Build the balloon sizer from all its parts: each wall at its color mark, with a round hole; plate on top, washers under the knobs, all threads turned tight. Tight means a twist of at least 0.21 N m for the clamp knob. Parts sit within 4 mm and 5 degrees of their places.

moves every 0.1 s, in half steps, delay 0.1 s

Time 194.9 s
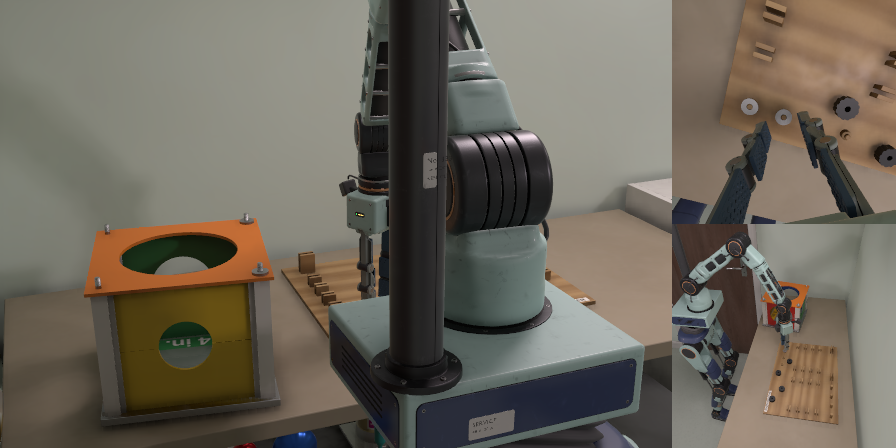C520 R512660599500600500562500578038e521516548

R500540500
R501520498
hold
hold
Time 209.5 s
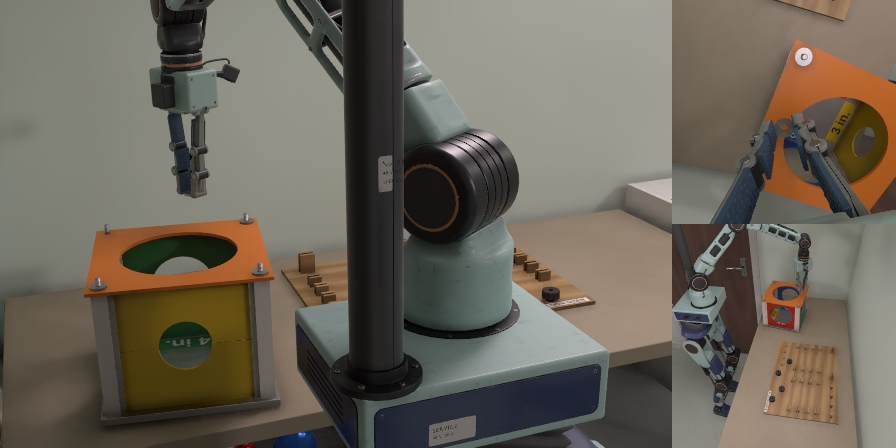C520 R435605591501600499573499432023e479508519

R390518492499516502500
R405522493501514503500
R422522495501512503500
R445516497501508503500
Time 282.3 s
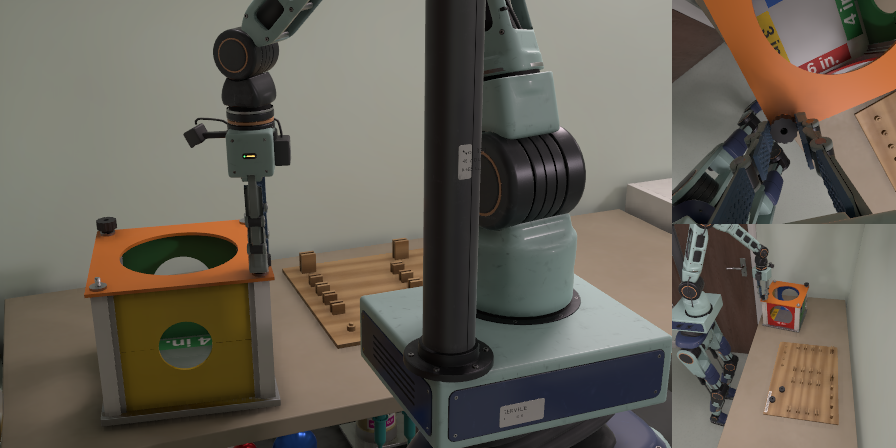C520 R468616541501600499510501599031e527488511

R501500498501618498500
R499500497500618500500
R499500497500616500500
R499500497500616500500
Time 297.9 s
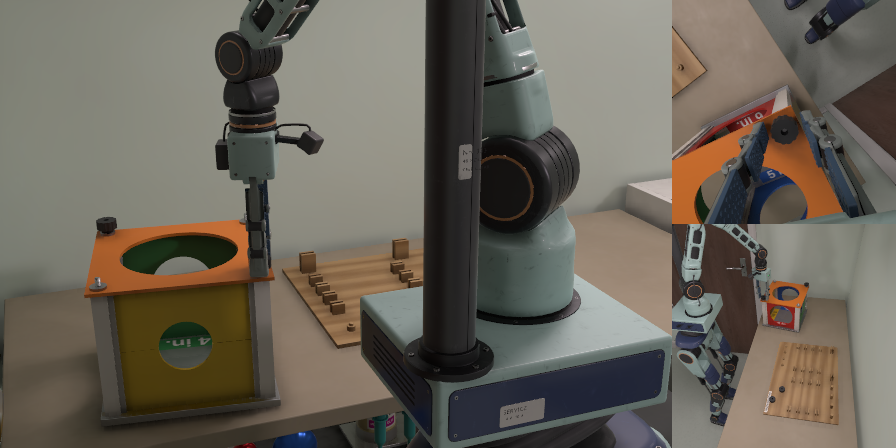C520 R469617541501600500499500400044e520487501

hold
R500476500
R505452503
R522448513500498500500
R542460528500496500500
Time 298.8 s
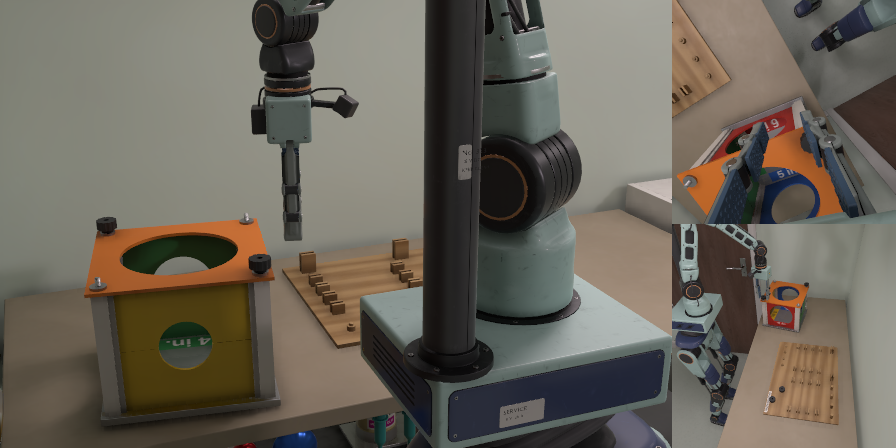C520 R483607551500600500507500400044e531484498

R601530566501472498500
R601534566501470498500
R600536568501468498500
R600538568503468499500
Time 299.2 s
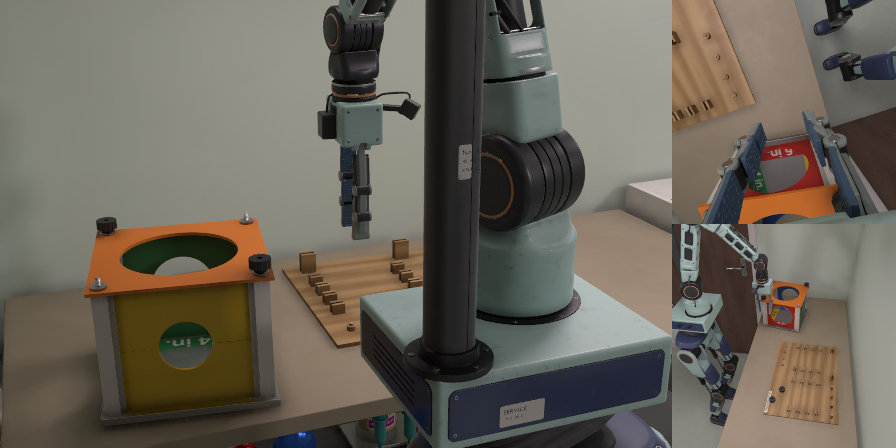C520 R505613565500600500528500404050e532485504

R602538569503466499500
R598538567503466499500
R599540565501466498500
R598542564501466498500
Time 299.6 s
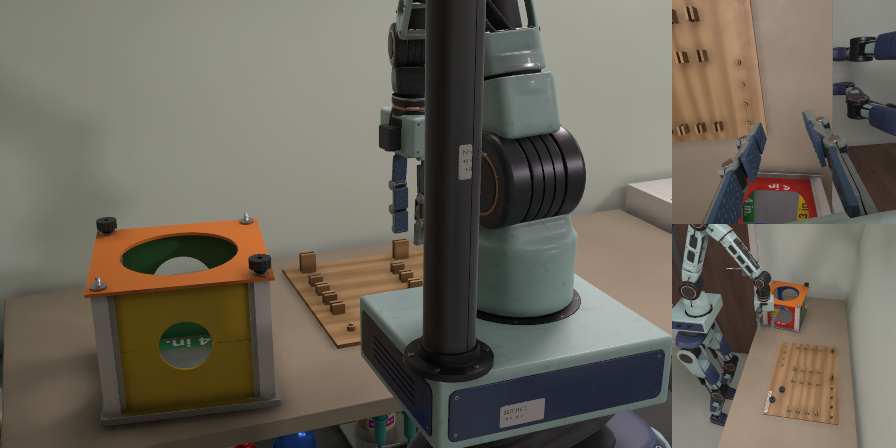C520 R528621580500600500551500414050e534489517

R599544565503464499500
R598544567503464499500
R597544566503464499500
R596544563503464499500
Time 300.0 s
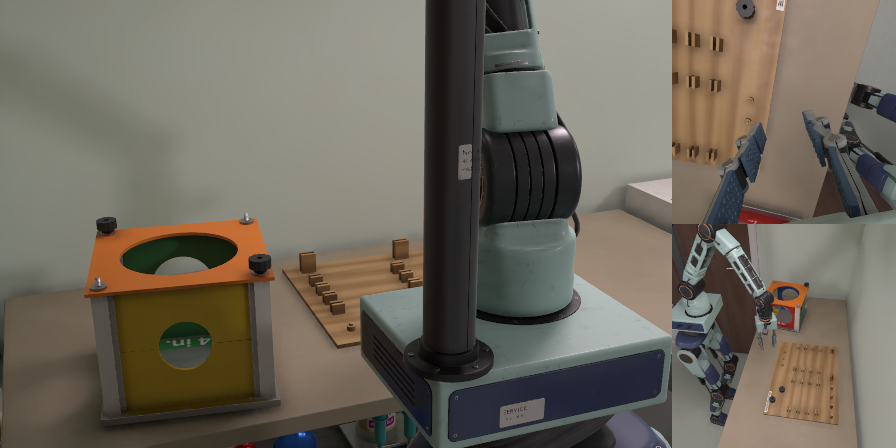C520 R549631594500600499571500430050e541497534

R598546564503464499500
R598546564503464499500
R596546563501464498500
R592546562503464499500
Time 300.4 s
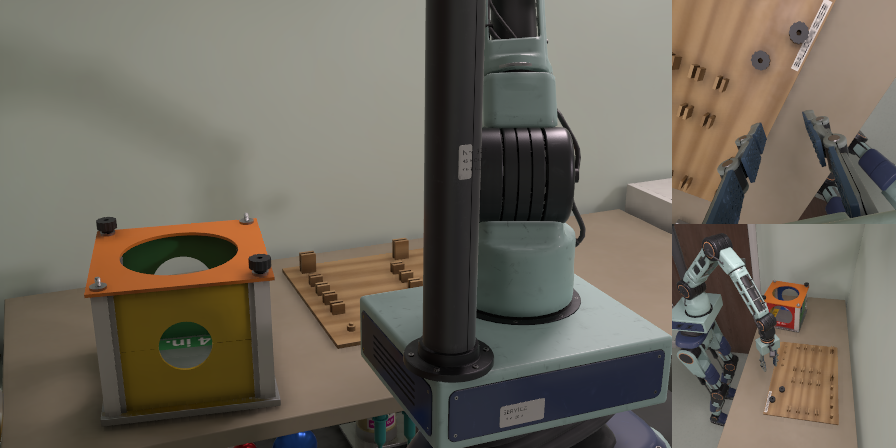C520 R571641607499600499588500452050e554509548

R584544555503468499500
R572538549503474499500
R549526536503482499500
R530516521503488499500
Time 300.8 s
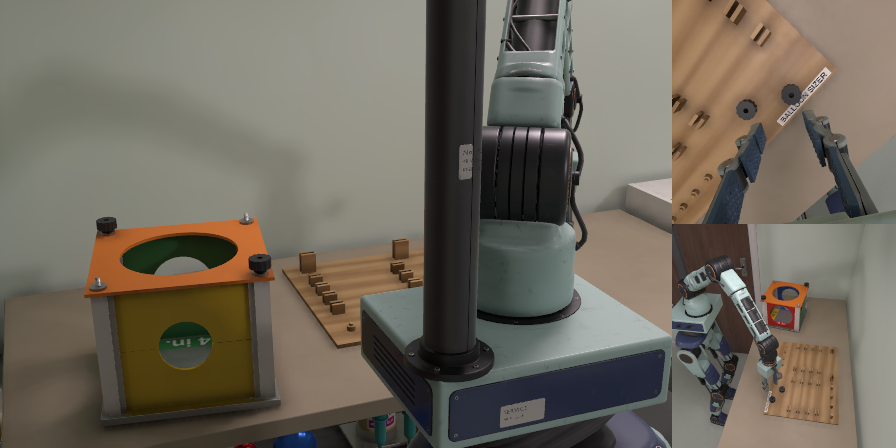C520 R589651619499600499597500474050e567523557

R513506509
R504502504501498498500
hold
R498500499
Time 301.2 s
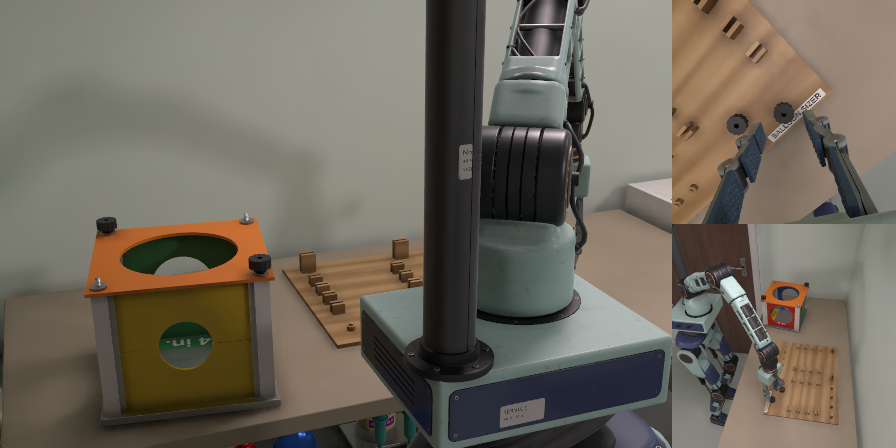C520 R593653622500600499598500480050e570527559

R499504497
R500524500
R499546502502498501500
R499558502
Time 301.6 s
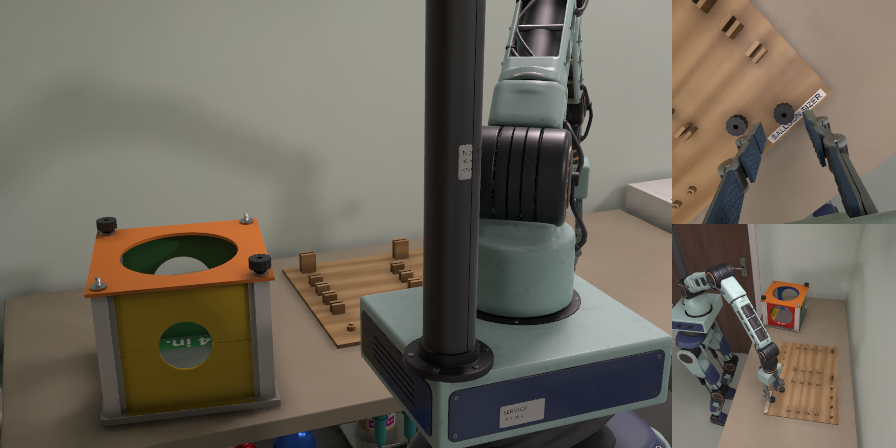C520 R593655622500600500598500480050e570528559

R500556500
R500544500501500498500
R500530500
R500514500
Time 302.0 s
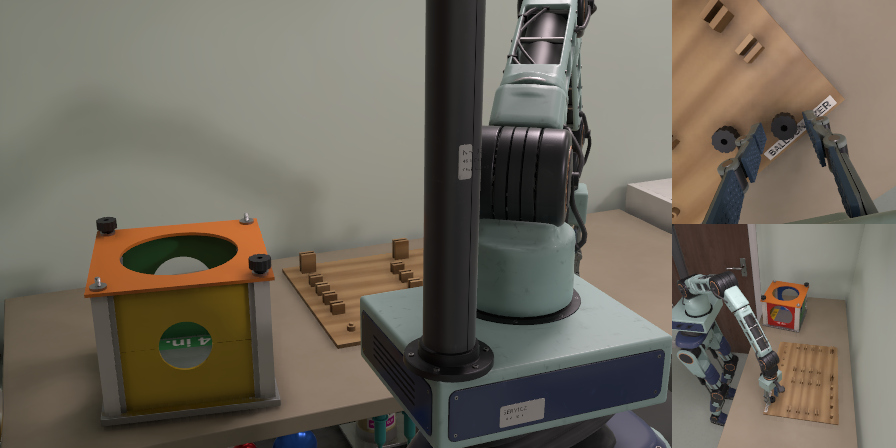C520 R593667622500600500598500481050e571535562

hold
hold
R500500500500500500460
R500500500500500500460
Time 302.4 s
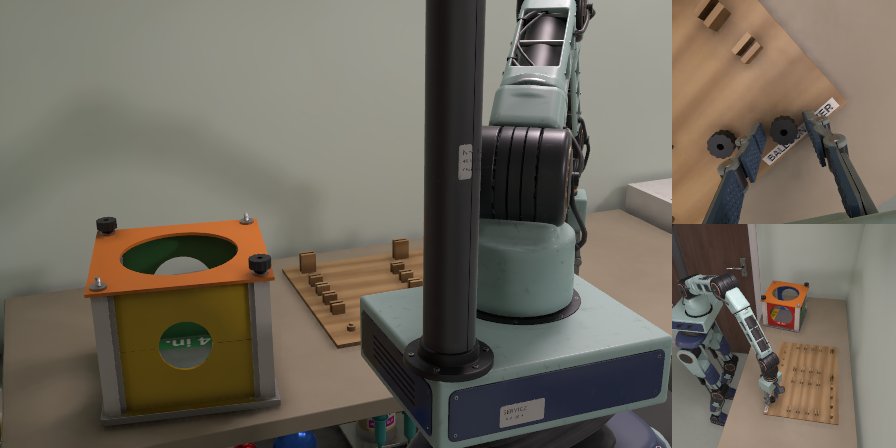C520 R593669622500600500598500481050e571536563

R500500500500500500460
R500500500500500500462
hold
hold
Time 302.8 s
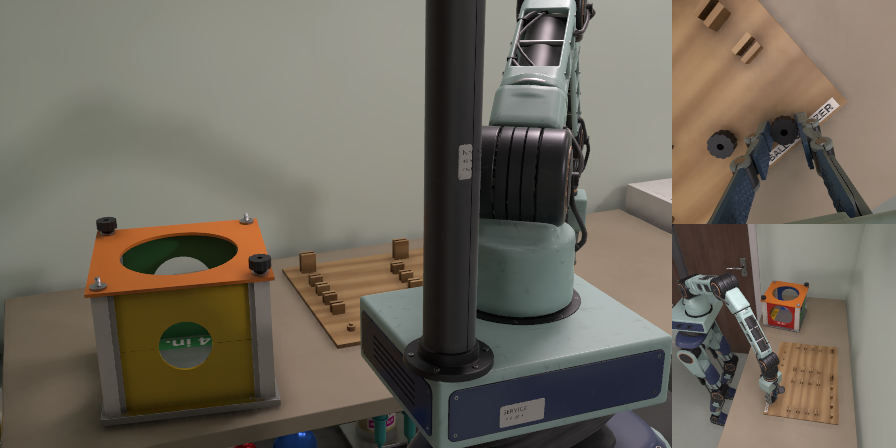C520 R593669622500600500598500481031e571536563

hold
hold
R496472500500496500500
R487440498500492500500
R470416492500478500500
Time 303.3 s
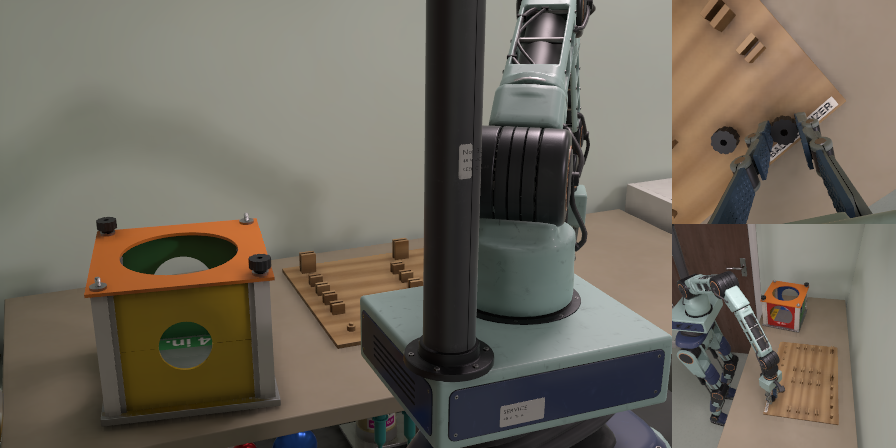C520 R592665622500600501599500483030e571535562

R451406487500462500500
R435406483498450499500
R427414481498440499500
R422426481498436499500e485446459
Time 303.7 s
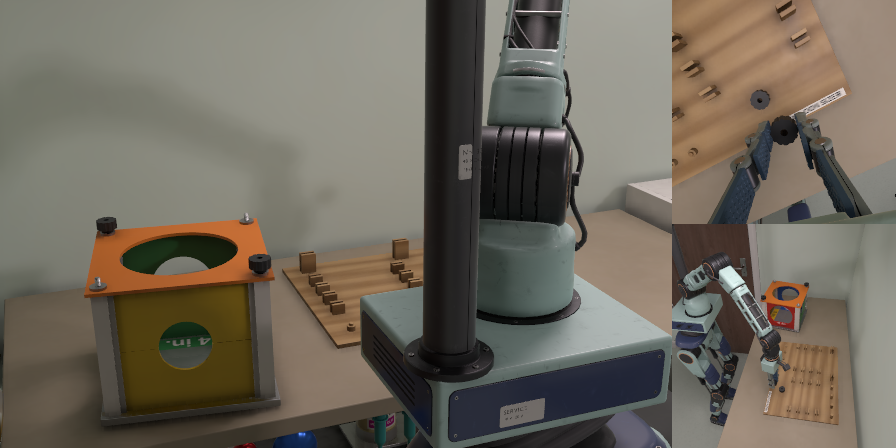C520 R581645619501600501599499513030e566519554

R424436482497436501500e487454462
R424442482497436501500e483462467
R424450482499438502500
R427454481500438500500
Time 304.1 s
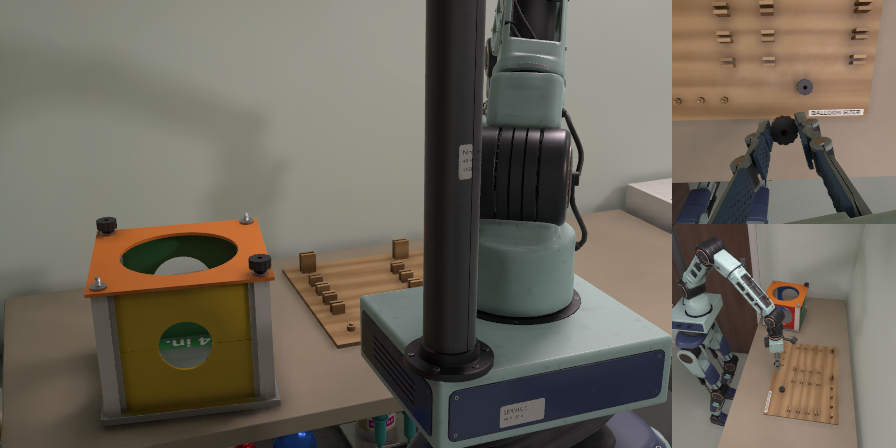C520 R564631616500600501582500558030e562508546

R424456482500438500500
R424462482498436499500
R424466482498436499500
R424468482500438500500
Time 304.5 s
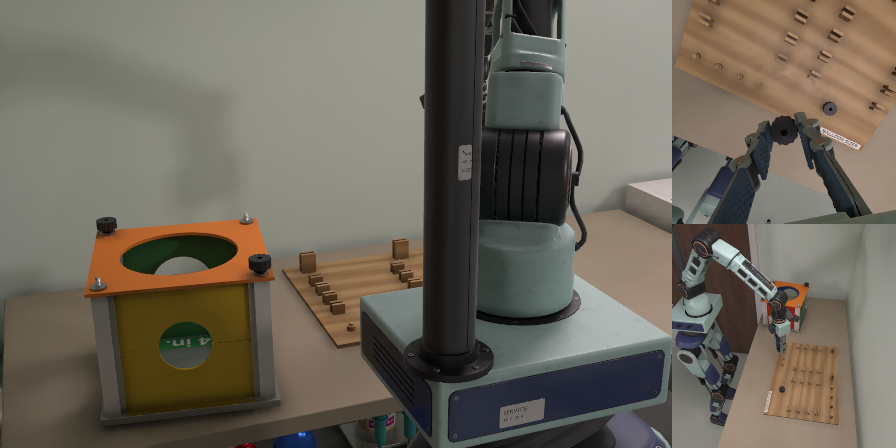C520 R548622612500600501545500589030e558502540

R422470481500438500500
R422472481500438500500
R422474481498436499500
R424478482498436499500
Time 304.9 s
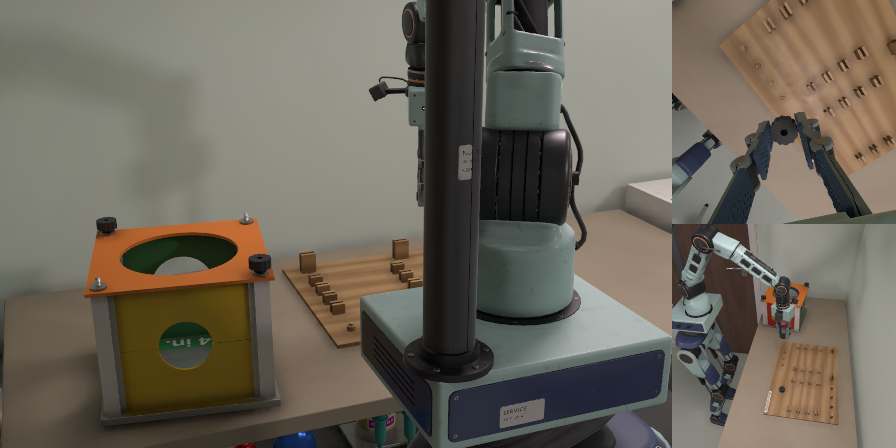C520 R531616608500600501500499600030e554499536

R421480483499438502500
R422482481499438502500
R422484481500438500500
R422488481500438500500
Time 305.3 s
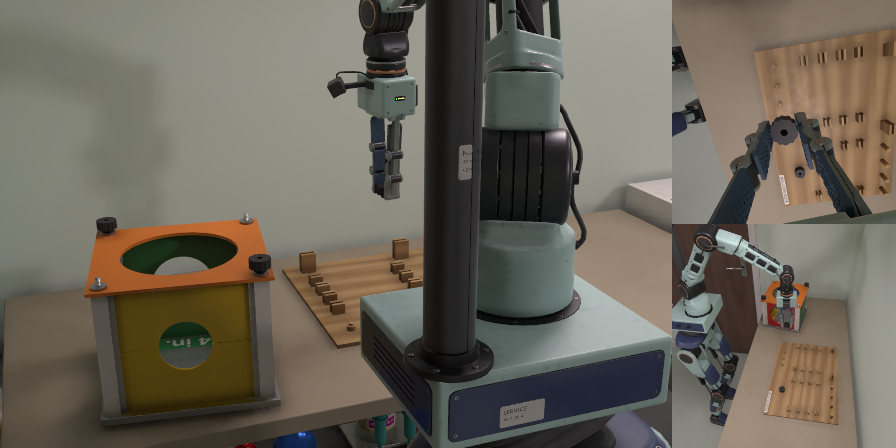C520 R514611604500600500453500588030e551498536

R421490483500436500500
R422490481500436500500
R422494481499438502500
R422496481501438503500
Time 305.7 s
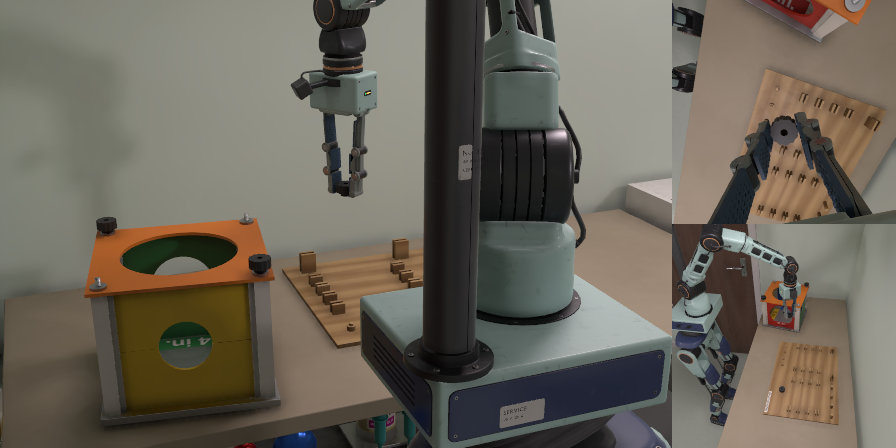C520 R497609600500600500417500556030e547500538

R422496481502438501500
R422498481500438500500
R423500484500438500500e478526531
R423504484500438500500
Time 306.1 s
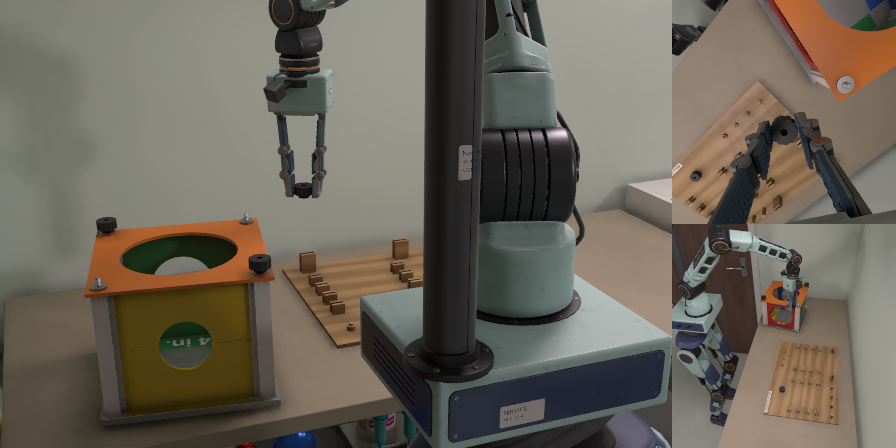C520 R480609596500600499401500512030e542503542

R424504482502440501500
R435504483502446501500
R446504487499454502500
R462504492499468502500
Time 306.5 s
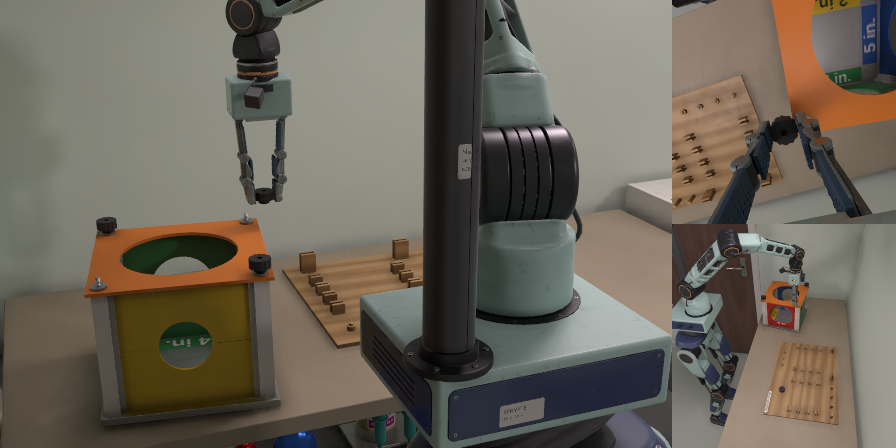C520 R465609593500600500405500469030e536509548

R476502495500480500500
R488500496
hold
hold
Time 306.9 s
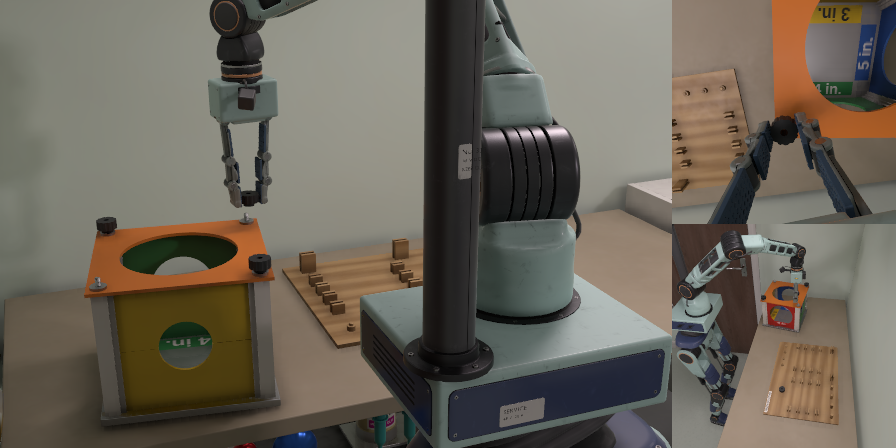C520 R460610592500600499410500457030e533512550

hold
R494508513502500501500
R487518525
R489522521
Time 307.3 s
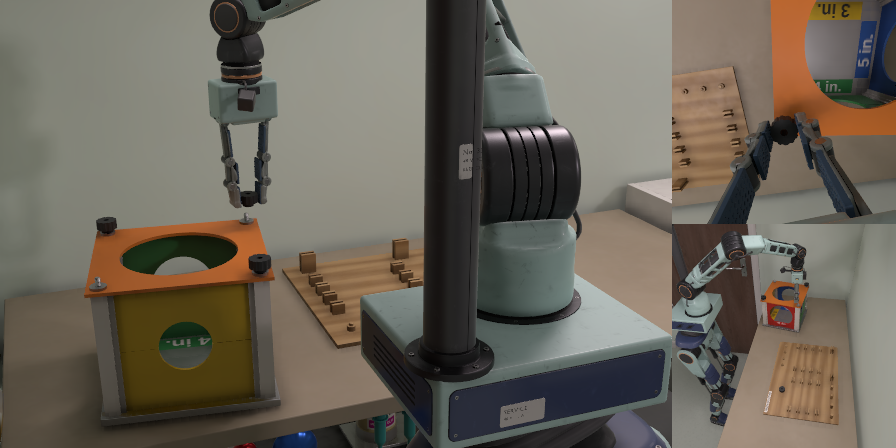C520 R459611593500600500410500457030e532512551

R495518511
R498508504
hold
hold
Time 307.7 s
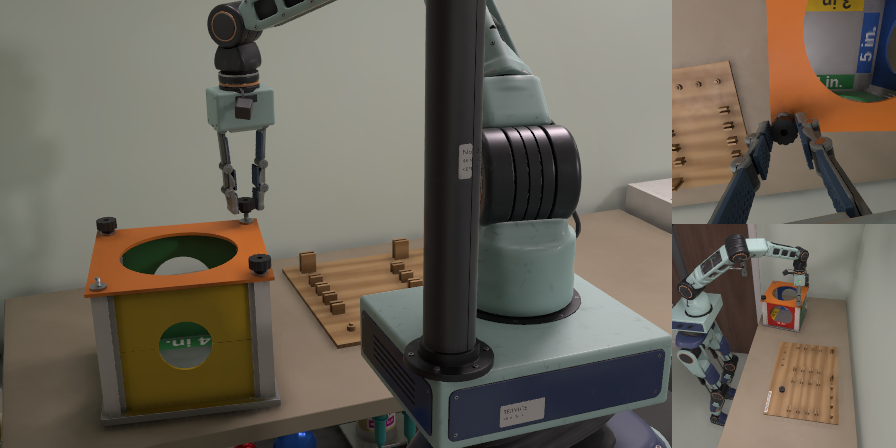C520 R458614596500600500410500457030e530516553

hold
R501500498500508500500
R501502498500540500500
R500502500499572502500
R500502500499588502500
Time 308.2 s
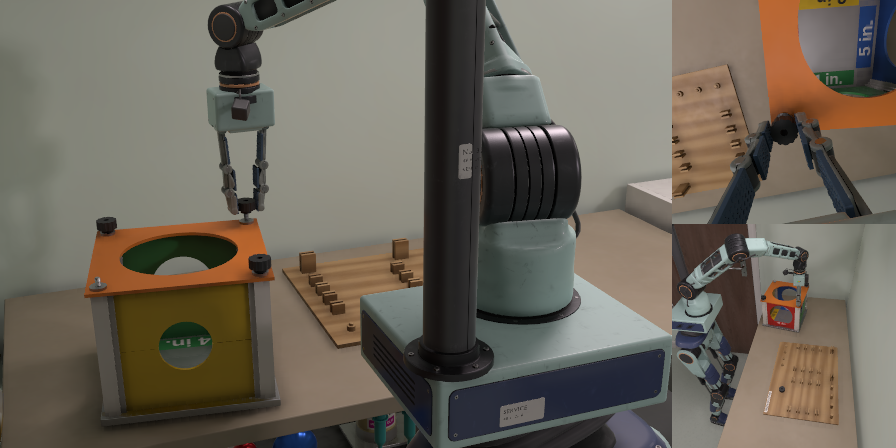C520 R458614596500600500405500469030e530515552

R500502500500592500500
R498502499498592499500
R498502499498592499500
R500504500500592500500
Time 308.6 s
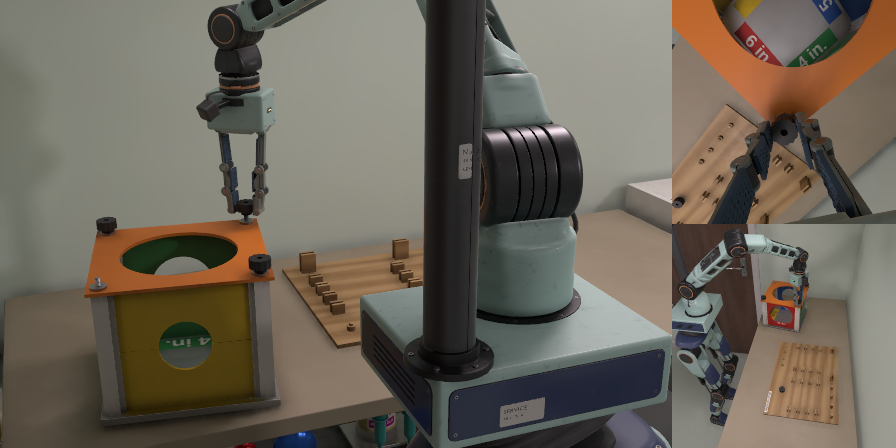C520 R458615596500600500407500536030e526512549

R500504500500592500500
R501504498499592502500
R501504498499592502500
R501504498498592499500
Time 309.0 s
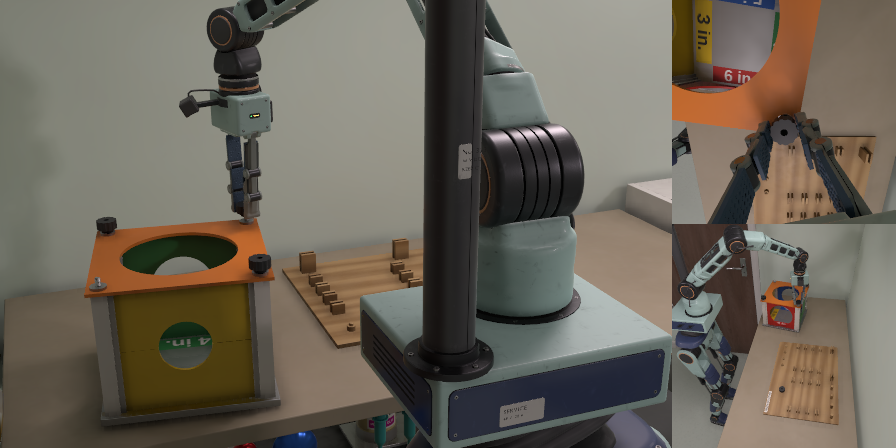C520 R458616596500600500451500587030e522510545

R501502498498590499500
R501502498498592499500
R500502496498592499500
R500504496498592499500
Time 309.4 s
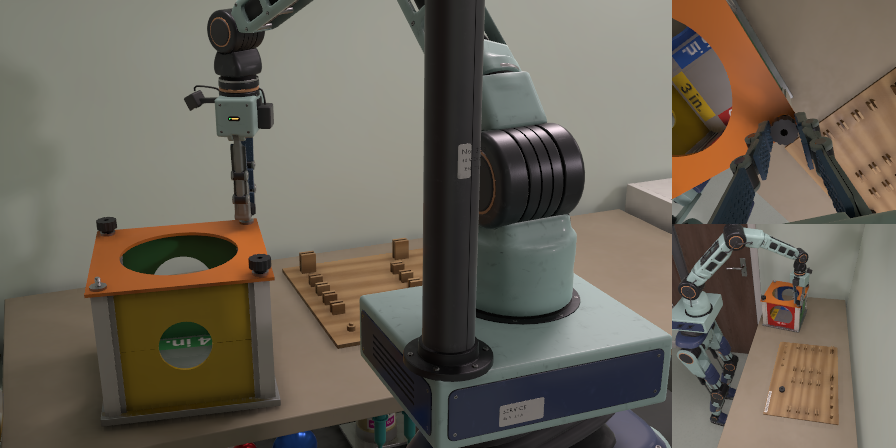C520 R458616596500600500518500598030e517508542

R500504496498590499500
R501504494497592501500
R499504493497592501500
R499504493497590501500
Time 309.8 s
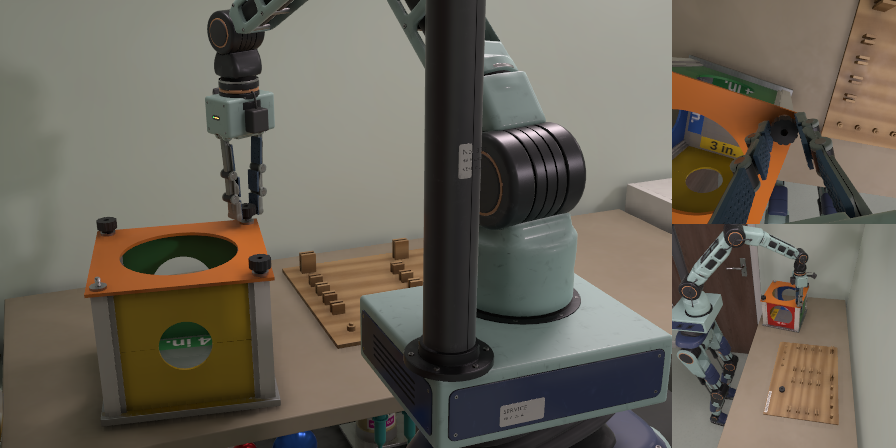C520 R458616596500600500578500563030e513508538

R499504493497590501500
R497504492497592501500
R497504492496592500500
R497506492497592501500
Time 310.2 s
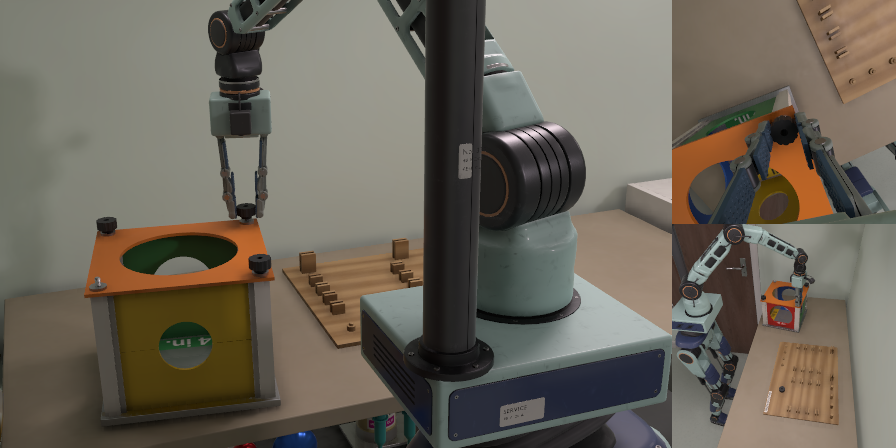C520 R459616596500600501600500499030e509507535

R497506492497592501500
R495506493497592501500
R495506493497590501500
R495504493497590501500
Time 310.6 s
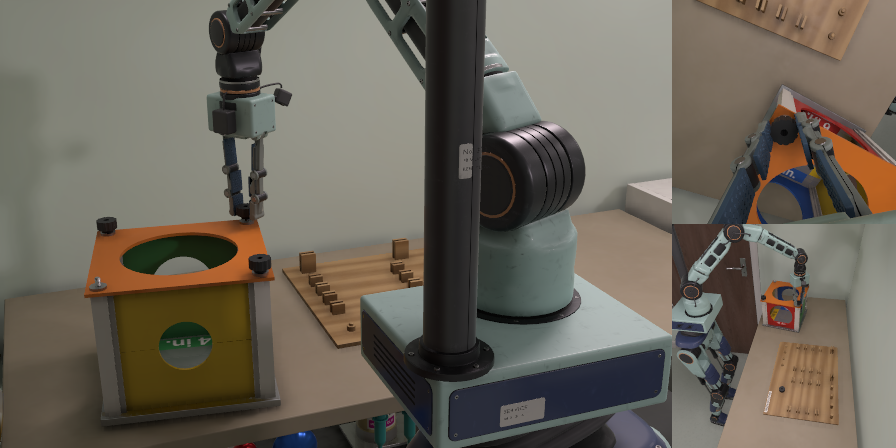C520 R459616596500600500576500435030e505507532

R495506493497592501500
R495506493497592501500
R495506493497592501500
R494506495497590501500
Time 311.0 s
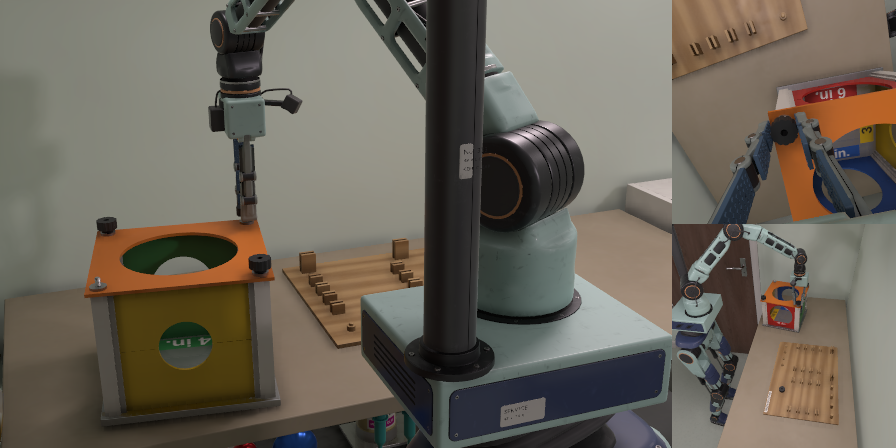C520 R459616596500600500517500401030e501508529

R494504495497590501500
R494504495497592501500
R494506495497592501500
R494506495497570501500
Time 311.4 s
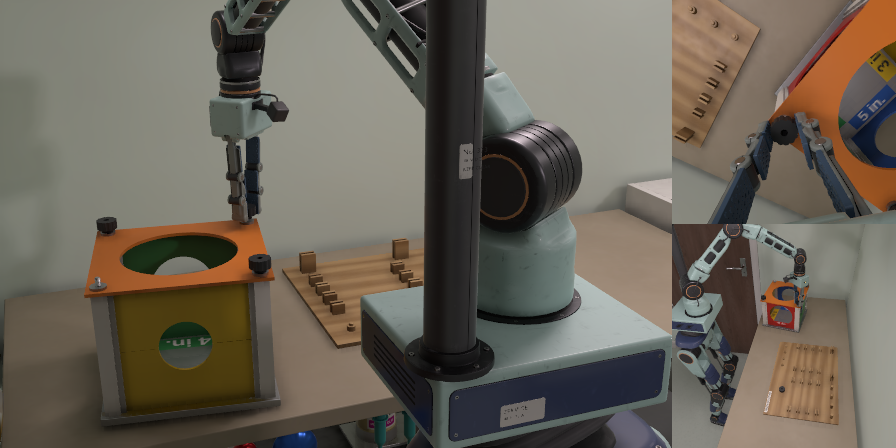C520 R459616596500600501450501414030e496509525

R496506496497534501500
hold
hold
R500500500500500500500
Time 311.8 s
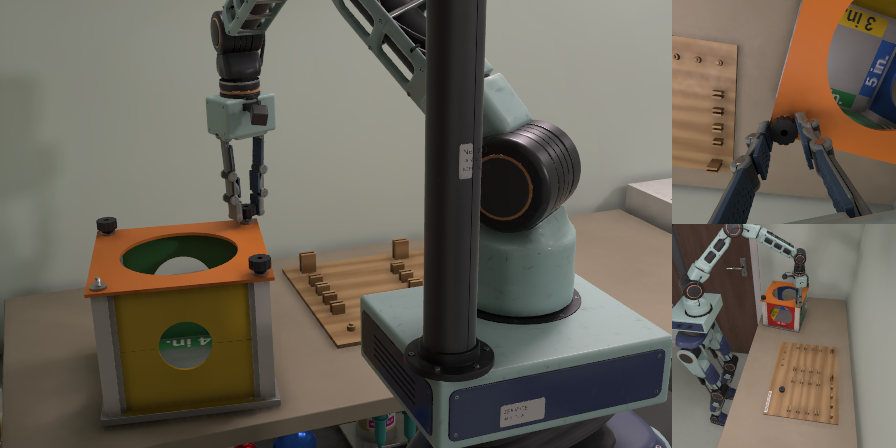C520 R459616596500600501425501434030e494509524

hold
hold
hold
R496502498497450501510
R496504496497400501500
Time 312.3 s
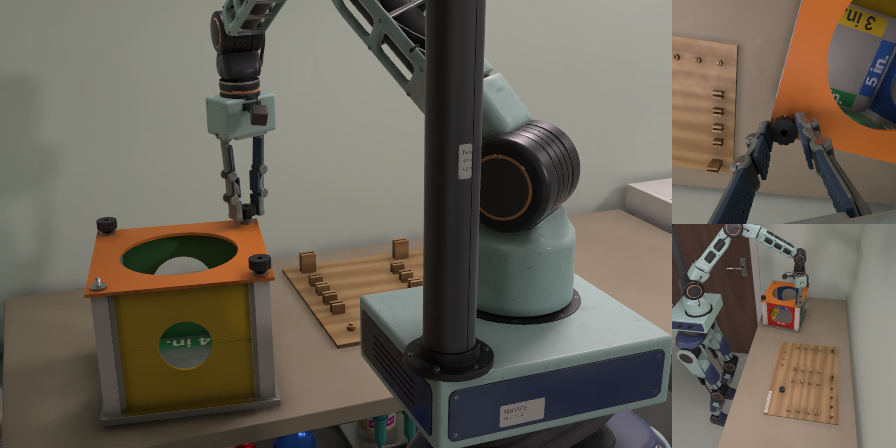C520 R459616596500600501424501434030e494509524

R496504498500382500500
R500500500503382499500
R500500500501384498500
R501500498501382498500
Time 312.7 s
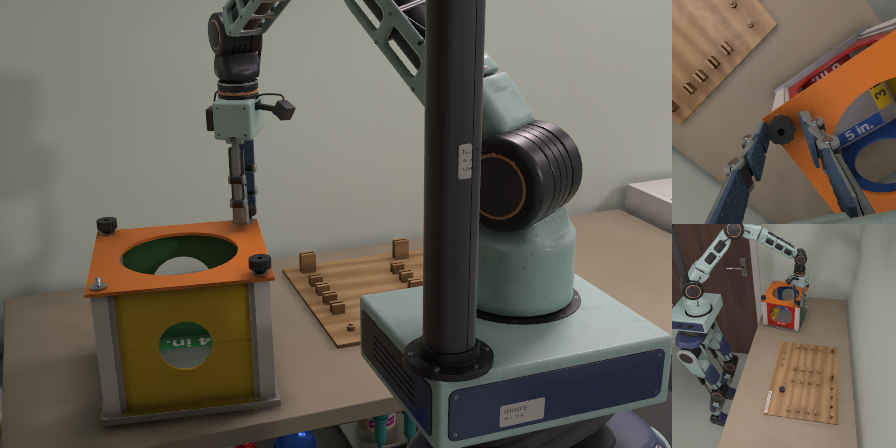C520 R458617596501600500495500400041e499508527

R500500500500382500500
R500498500500384500500
R500500500501384498500
R500500500501384498500
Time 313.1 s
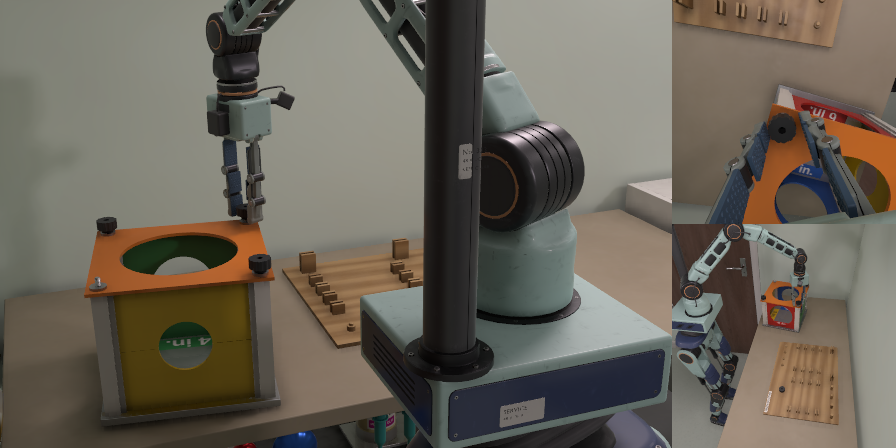C520 R458617596501600501574500433041e504507531

R500500500501382498500
R502500501501384498500
R502500501501384498500
R500500500501384498500
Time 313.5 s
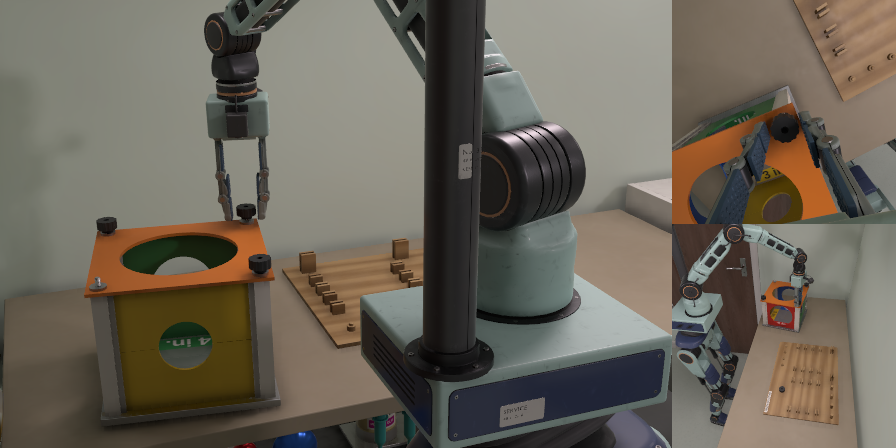C520 R458617596501600502599498516041e509507534

R500500500501382498500
R500500500501384498500
R501500503499384497500
R500500500499382497500
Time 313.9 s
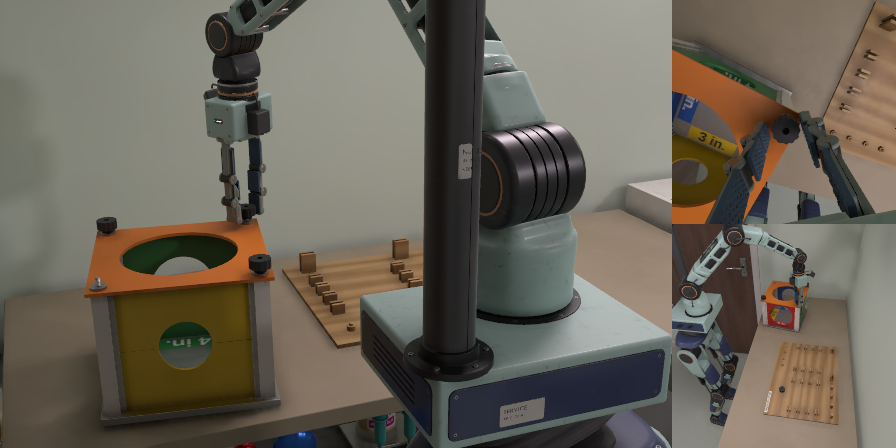C520 R458617596500600503551497586041e514507538

R500500500501382498500
R500498500500382500500
R500498500500382500500e531512527
R501500503501384498500
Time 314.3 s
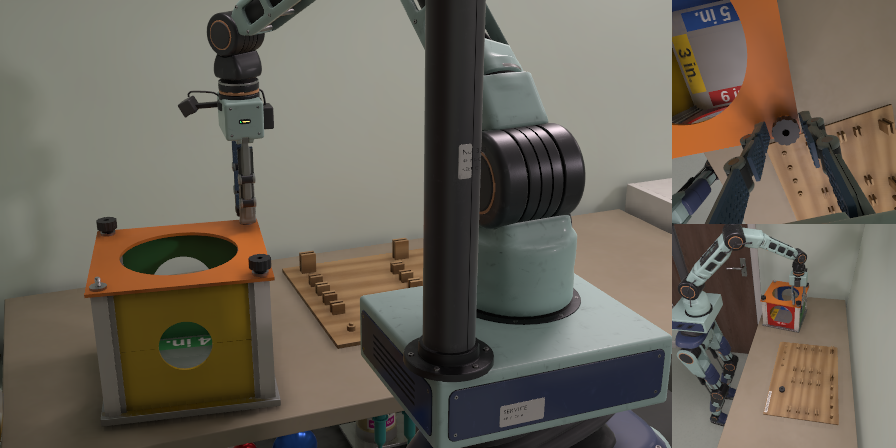C520 R458617595500600502465498594041e520509543

R502500501501384498500
R500500500501384498500
R500500500501382498500
R500500500501384498500
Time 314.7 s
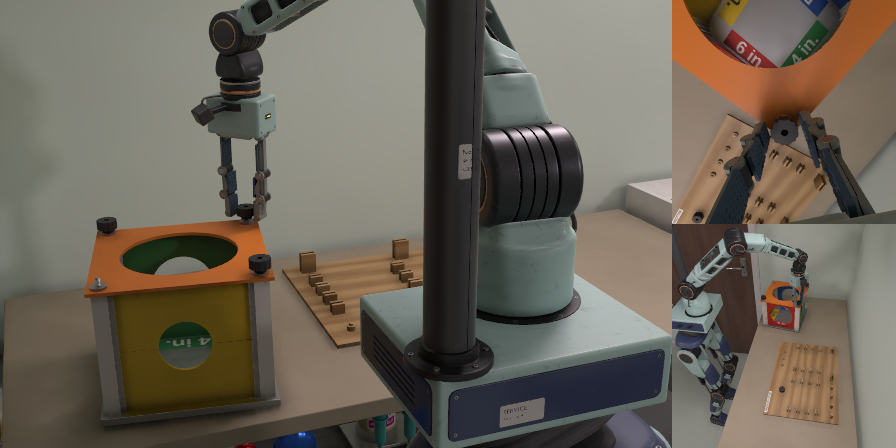C520 R458617596499600501405499532041e526512548

R500502500501384498500
R500500500501400498460
R500500500500482500500
R500500500499568502500
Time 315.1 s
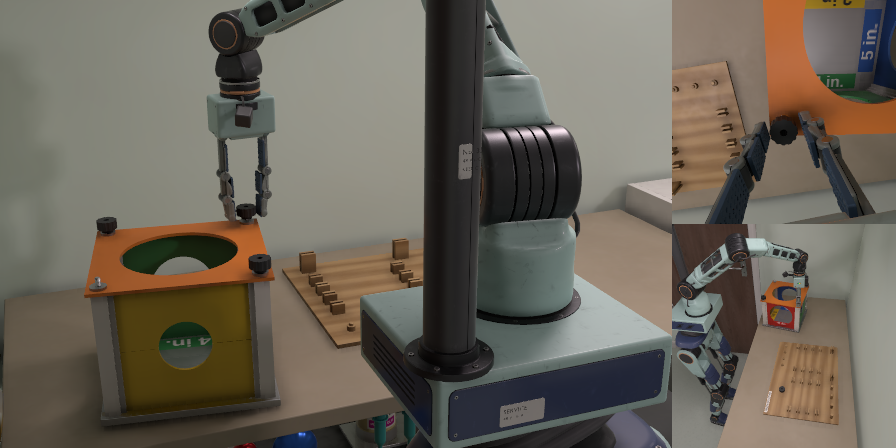C520 R458617596500600500413500451039e530516553

R498502499499610502500
R498502499499618502500e481484479
R498502499499618502500
R498502499498616504500
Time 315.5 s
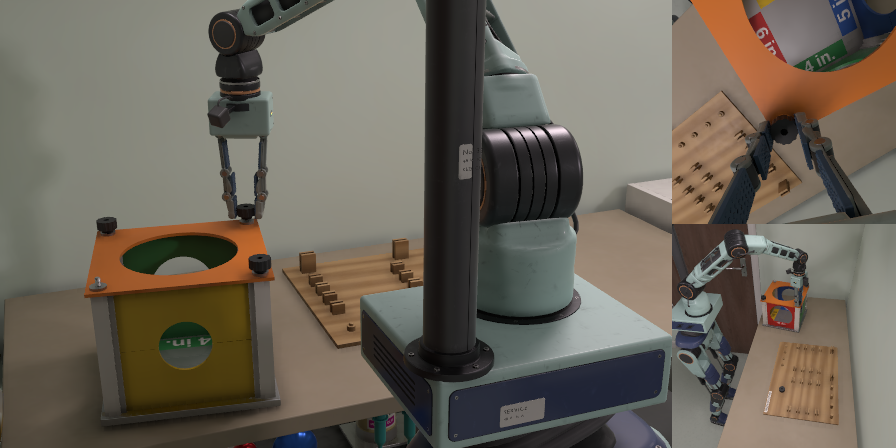C520 R458617596500600501401499516030e526513549

R498502499500616504500
R499502497501616503500
R499502497501618503500
R499502497501618503500
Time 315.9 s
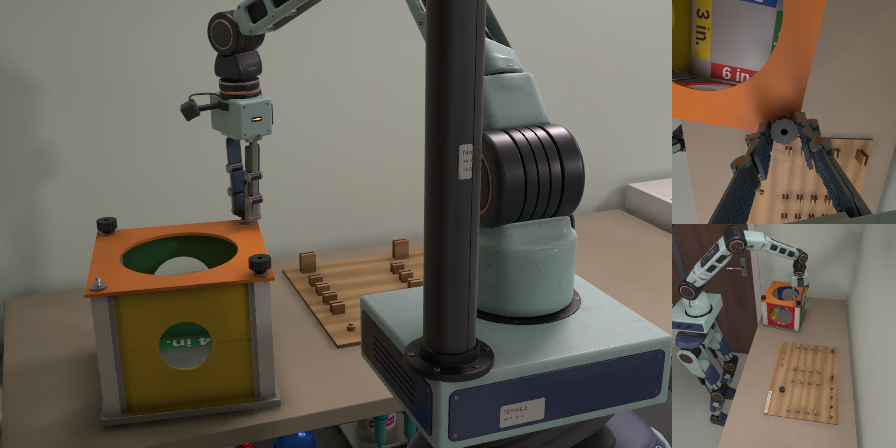C520 R458617596500600501450499587030e521510544

R499502497501616503500
R499502497501616503500
R499502497501618503500
R499502497499616502500
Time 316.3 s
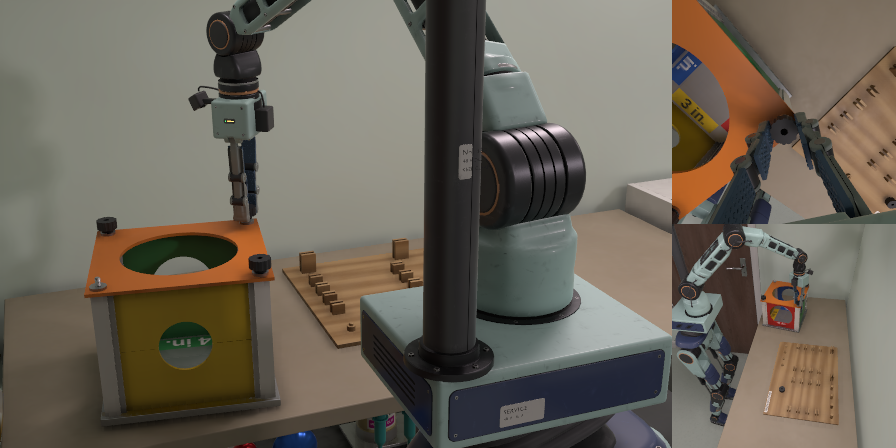C520 R458617596500600502536498593030e515508539

R497502496499616502500
R498504495499618502500
R498504495498618504500
R498504495498616504500
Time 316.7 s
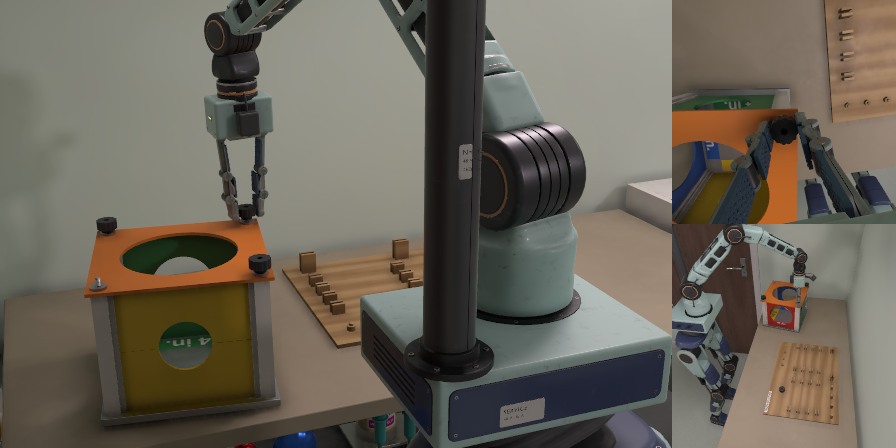C520 R459617596502600502595498531030e509507535

R498504495498616504500
R498504495498616504500
R498504495498618504500
R496504494499618502500
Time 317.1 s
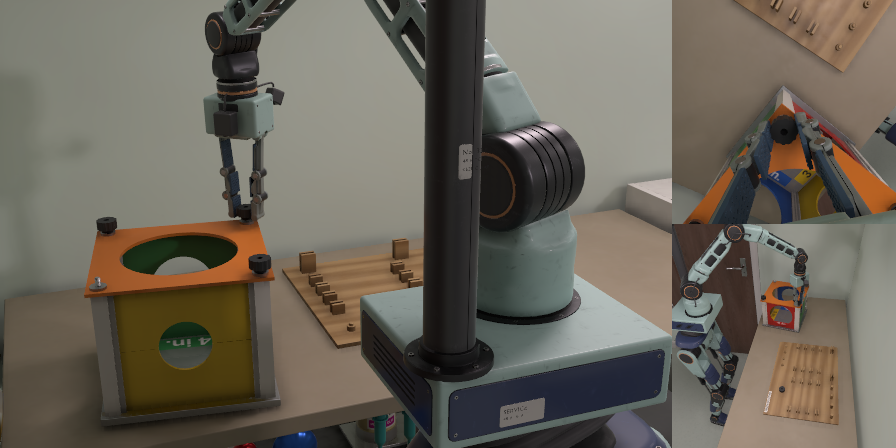C520 R459617596502600501585499447030e504508532

R496504494499618502500
R496504494499618502500
R496504494499616502500
R496506494499616502500
